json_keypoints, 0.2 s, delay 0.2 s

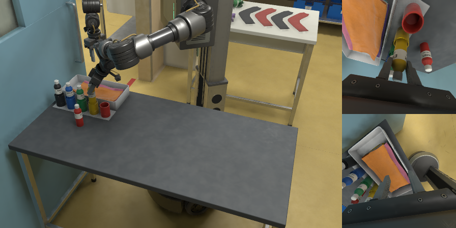R 494 -130 202, 0 0 -100, -81 -58 0, 46. L 557 89 146, 45 -22 -87, 44 90 0, 35. Base. Camera 614 1632 1142, -23 -76 -61, -96 28 1
{"right": {"points": [494.9, -129.7, 322.1, 521.3, -110.3, 202.0, 467.6, -149.0, 202.2]}, "left": {"points": [503.8, 116.0, 250.1, 569.3, 113.8, 145.9, 545.2, 64.9, 146.0]}, "base": [0.0, 0.0, 0.000]}

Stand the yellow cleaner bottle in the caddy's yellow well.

{"right": {"points": [494.8, -129.6, 322.2, 521.2, -110.2, 202.1, 467.4, -148.8, 202.3]}, "left": {"points": [503.9, 116.2, 239.0, 568.9, 112.9, 134.9, 545.9, 66.2, 135.1]}}
